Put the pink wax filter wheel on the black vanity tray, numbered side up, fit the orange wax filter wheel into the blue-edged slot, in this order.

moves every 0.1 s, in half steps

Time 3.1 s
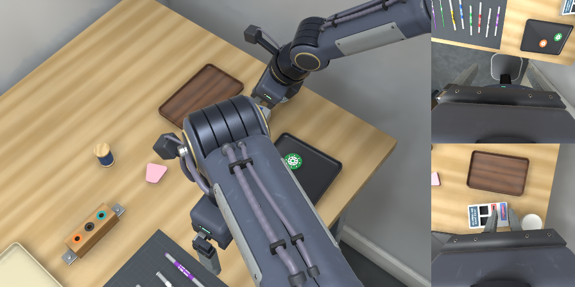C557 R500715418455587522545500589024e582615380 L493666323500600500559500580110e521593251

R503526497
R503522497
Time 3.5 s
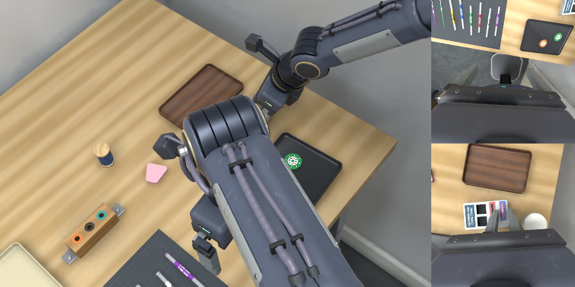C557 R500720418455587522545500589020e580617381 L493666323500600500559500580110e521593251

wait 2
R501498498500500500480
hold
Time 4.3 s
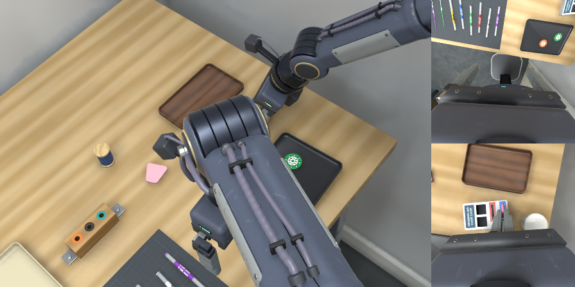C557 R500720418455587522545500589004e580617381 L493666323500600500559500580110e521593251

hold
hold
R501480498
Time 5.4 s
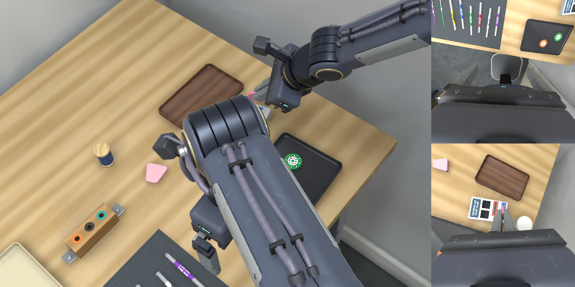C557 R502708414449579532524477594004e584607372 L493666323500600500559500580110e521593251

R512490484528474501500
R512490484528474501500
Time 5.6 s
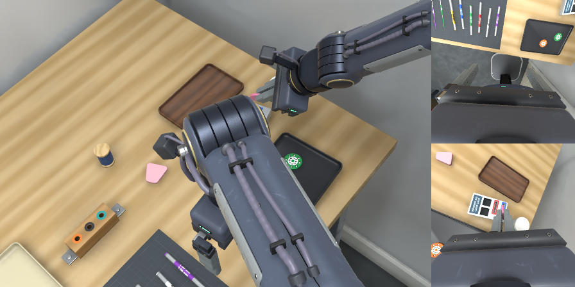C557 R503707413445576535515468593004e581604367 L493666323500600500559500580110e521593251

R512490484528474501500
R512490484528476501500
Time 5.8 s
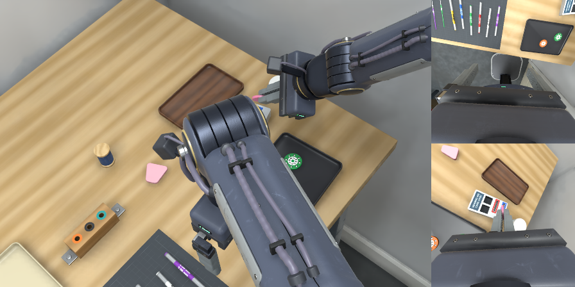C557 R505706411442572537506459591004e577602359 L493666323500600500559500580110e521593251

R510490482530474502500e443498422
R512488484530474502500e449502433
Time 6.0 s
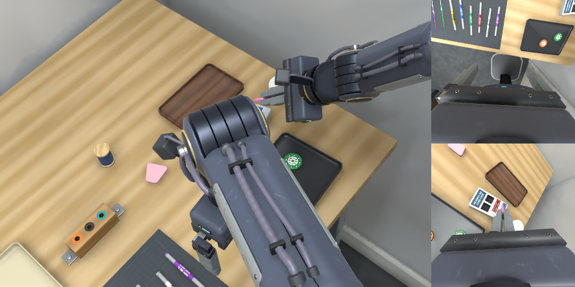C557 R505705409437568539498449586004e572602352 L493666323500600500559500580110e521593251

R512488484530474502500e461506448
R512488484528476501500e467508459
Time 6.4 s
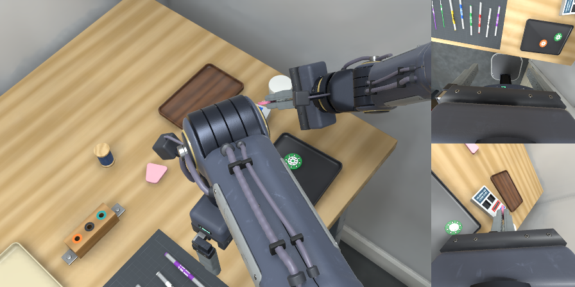C557 R507703406431560539485435574004e565603342 L493666323500600500559500580110e521593251

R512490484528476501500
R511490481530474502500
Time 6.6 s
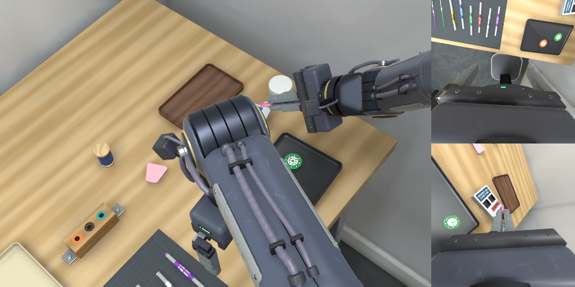C557 R509702404426555539478426563004e563604339 L493666323500600500559500580110e521593251

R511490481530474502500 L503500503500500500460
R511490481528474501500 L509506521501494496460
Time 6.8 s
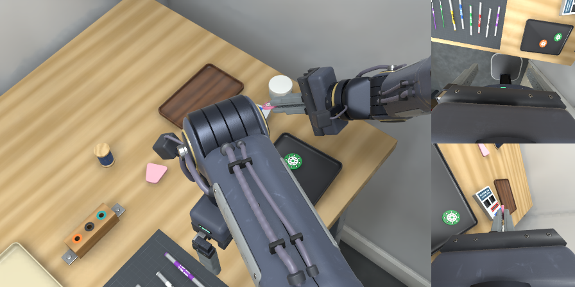C557 R510701402422551537473419552004e560605338 L493666324500600500559500581110e521593252

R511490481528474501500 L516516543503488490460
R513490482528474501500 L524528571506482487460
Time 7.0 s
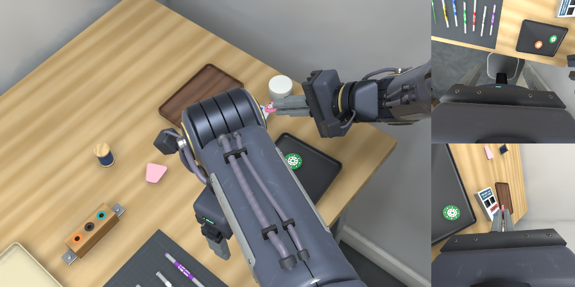C557 R510700401420548535469416544004e559606337 L494667328503600501556497583093e520594255

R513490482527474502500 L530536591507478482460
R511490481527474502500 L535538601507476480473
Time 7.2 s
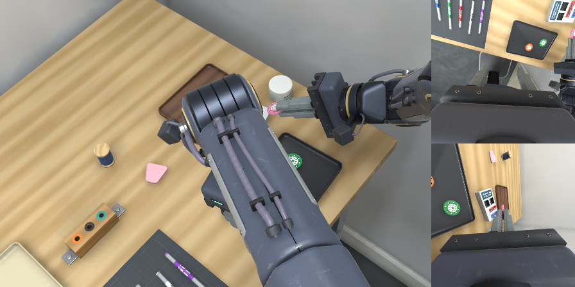C557 R512699399416544532466412532004e558607338 L497671337509599503549492587064e518596263

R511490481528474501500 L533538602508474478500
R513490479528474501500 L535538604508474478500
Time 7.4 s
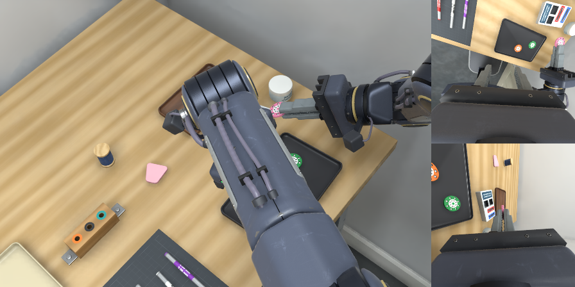C557 R513698397413540528463408516004e556609338 L501676351519598508537485592052e515600271

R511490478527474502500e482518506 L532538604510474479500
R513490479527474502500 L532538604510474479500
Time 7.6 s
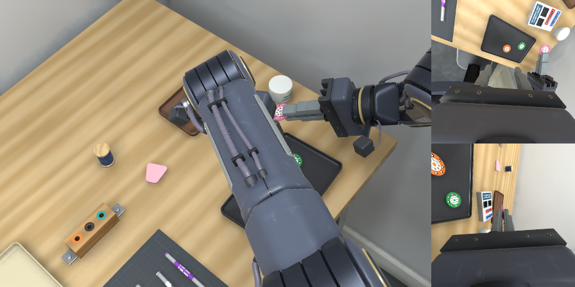C557 R514697395410537523463407503004e555610338 L505680362525596513528480594052e514605280

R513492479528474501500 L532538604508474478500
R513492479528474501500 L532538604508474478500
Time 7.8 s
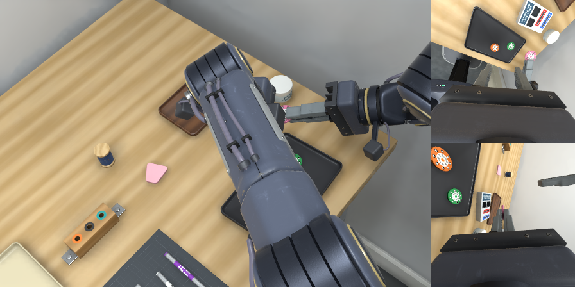C557 R515696393408535519463408490004e553612339 L508685373531593517517477596052e512610287

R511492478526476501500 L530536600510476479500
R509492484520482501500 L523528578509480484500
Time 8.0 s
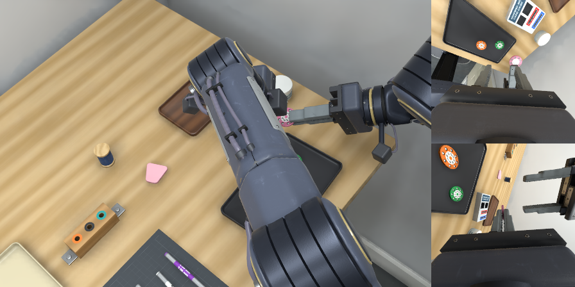C557 R516696391407533514465409479004e552613340 L511689383536591523507473596052e512617295

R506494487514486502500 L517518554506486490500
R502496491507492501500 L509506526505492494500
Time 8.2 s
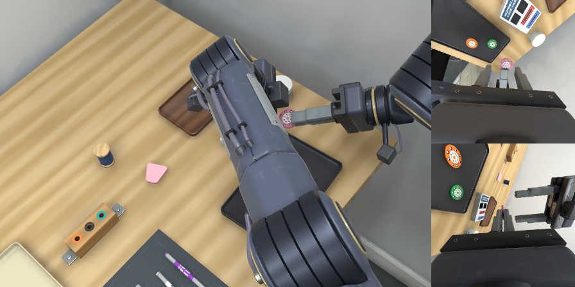C557 R517695390406532511466410474004e552613341 L512690388538589525502472596052e512621298

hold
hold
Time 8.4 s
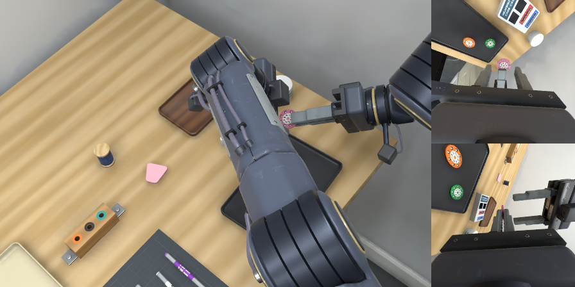C557 R517695390406532511466410473004e552614341 L512690388538589527501471596052e511621299

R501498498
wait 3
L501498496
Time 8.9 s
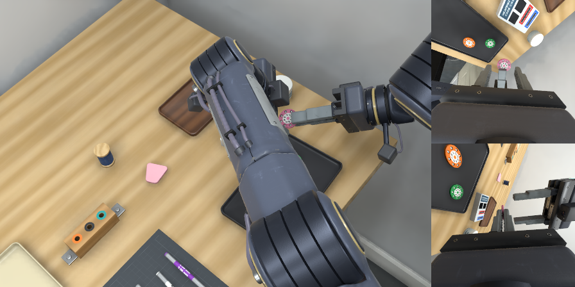C557 R517695390406532511466410473004e552613341 L512690388538588527501470596052e511621299

hold
hold
hold
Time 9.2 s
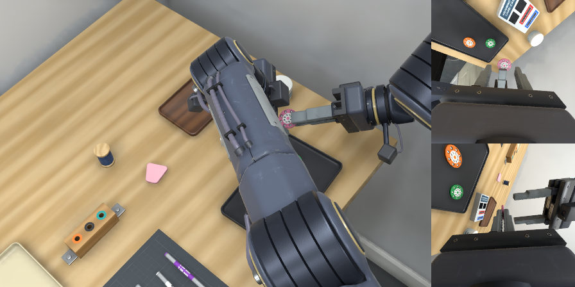C557 R517695390406532511466410473004e552613341 L512690388538588527501470596052e511621299

L507510504500500500496
L513522509
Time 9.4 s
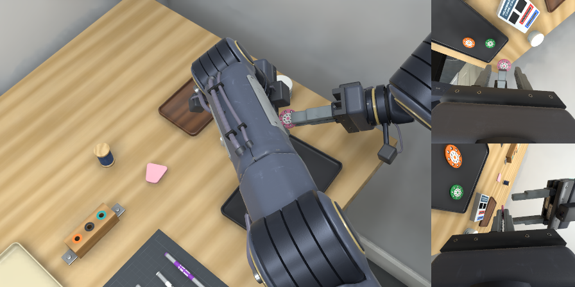C557 R517695390406532511466410473004e552613341 L513692389538589527501471596052e511621299

L515528510
L512524508
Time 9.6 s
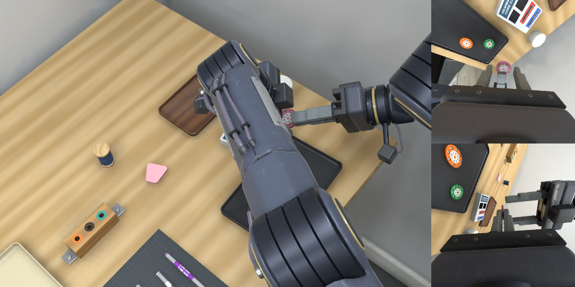C557 R517695390406532511466410473004e552613341 L514695390538589527501471596048e512623301

L509512502
hold
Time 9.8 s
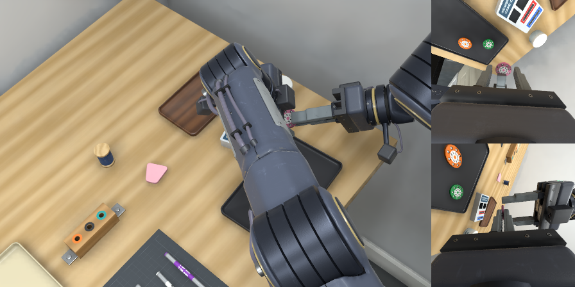C557 R517695390406532511466410473004e552613341 L515696390538589527501471596048e512624301

hold
L500498497500500500460
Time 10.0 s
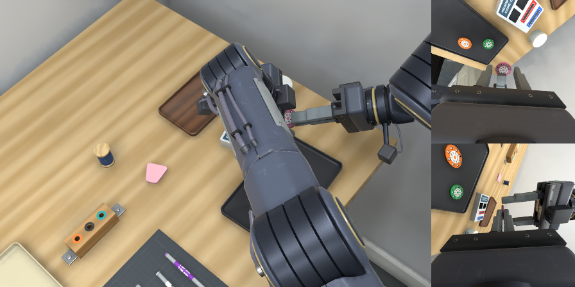C557 R517695390406532511466410473004e552613341 L515696390538589527501471596041e512623301

L500500497499500502460
L500500497499500502464
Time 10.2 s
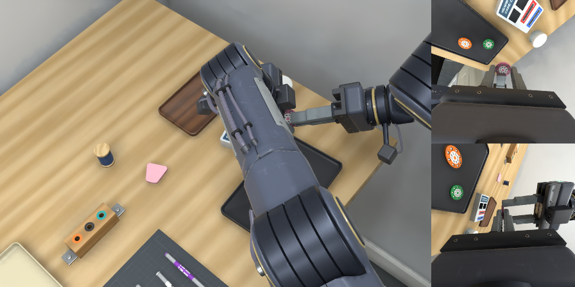C557 R517695390406532511466410474004e552613341 L515696390538589527501471596035e512624301

hold
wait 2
R503498497502500501520
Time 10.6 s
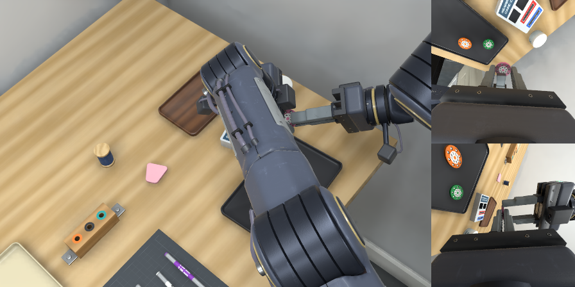C557 R517695390406532511466410473004e552614341 L515696391538589527501471596034e512624301

hold
hold
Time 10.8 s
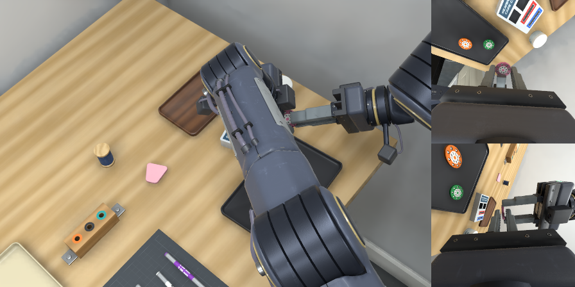C557 R517695390406532511467410473019e552614341 L515696390538589526501471596034e512623301

R501498498
hold
hold
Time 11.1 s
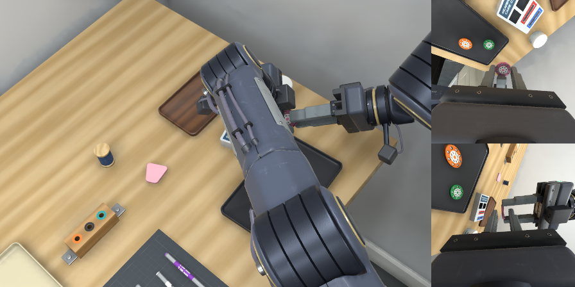C557 R517695390406532511467410473024e552614341 L515696390538589526501471596034e512624301

R511494496
R529488494
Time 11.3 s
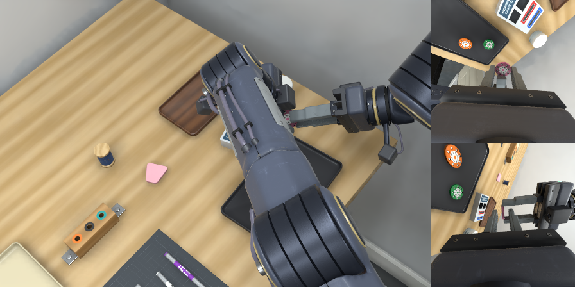C557 R518695390406532511467410473024e552613341 L515696390538589526501471596034e512624301

R555480492e518486507 L499502492499502502500
R577472490e527480515 L495512478495504506500
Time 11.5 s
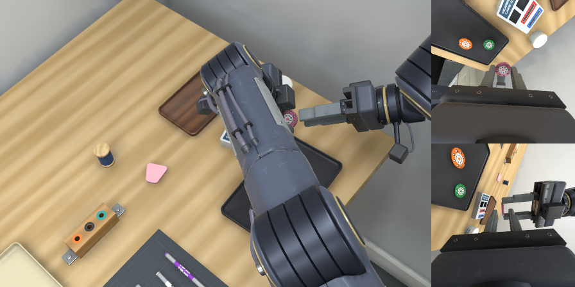C557 R521694389406532511466410473024e554612342 L515696390538589526502471596034e512624301

R579472488e530478518 L485526459491506513500
R564476489e525482517 L477540441487510521500
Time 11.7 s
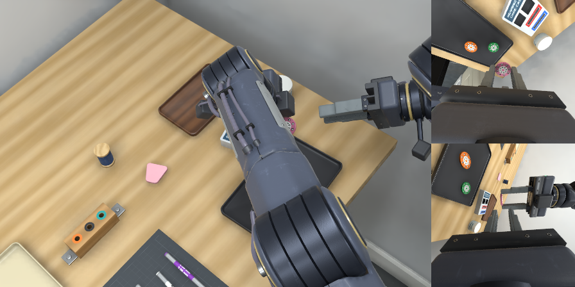C557 R531690388406532511466410473024e557609344 L514699386534591522505475597034e513622301

R538486493e514490512 L471548430485512524500
R517494496 L470550424483512525500
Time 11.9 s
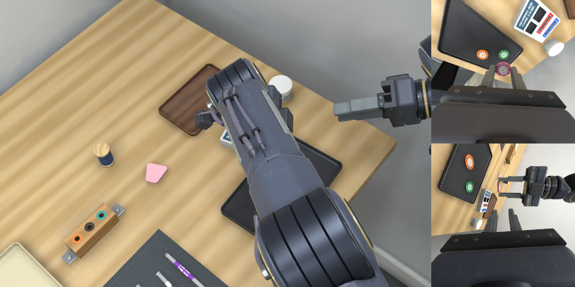C557 R536689387406532511466410473024e559608345 L511704380527595516511480597034e513620299

L467552422482512527500
L469552423482512527500
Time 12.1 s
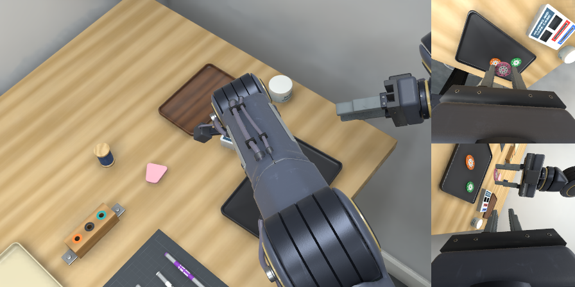C557 R536689387406532511467410473024e559608345 L507710372519598509517488598034e515618298

L472550434485512524500
L477550446489508519500
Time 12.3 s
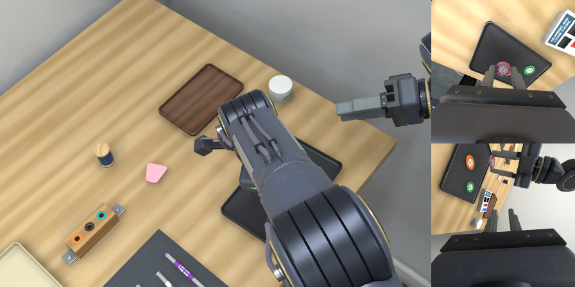C557 R536689387406532511467410473024e559608345 L504715365510599503522495597034e516617298

L486548464491506513500
L494542482
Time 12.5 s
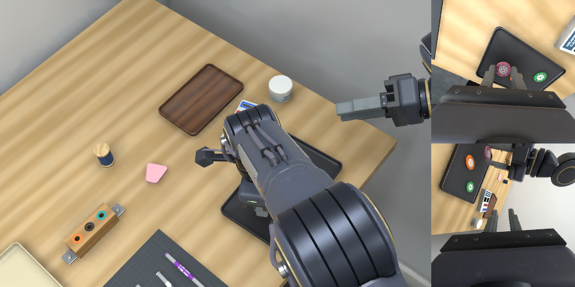C557 R536689387406532511467410473024e559608345 L502720360505600499524499597034e517617299

L501528496
hold
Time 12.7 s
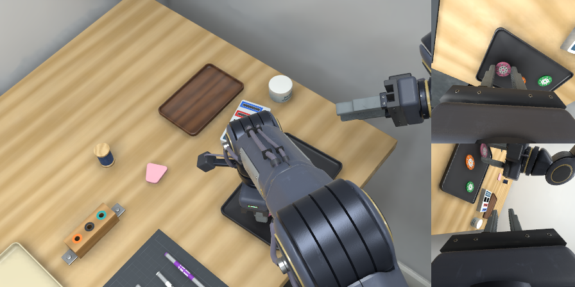C557 R536689387406532511467410473024e559608345 L502724360504600499525500597034e517618300

hold
hold
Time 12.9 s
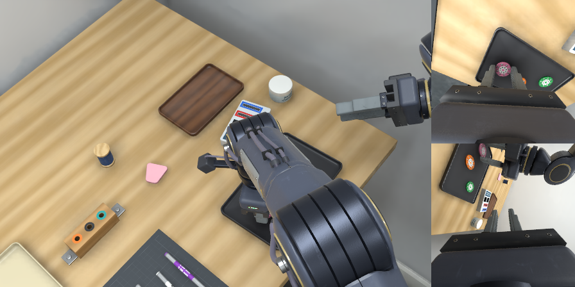C557 R536689387406532511467410473024e559608345 L502724360504600499525500597034e517619300

hold
L500502497
L498506499
